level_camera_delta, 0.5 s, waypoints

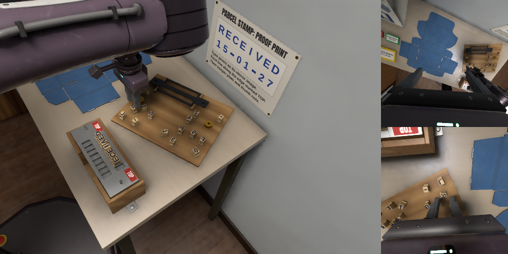R -120 580 533, 0 100 0, -63 0 78, 25. L -226 239 748, 0 100 0, 82 0 -57, 110. Base. Camera 635, 7 79 61, 100 -8 0

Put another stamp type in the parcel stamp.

R502513498500501500500 L500500500500500500500 B500500500
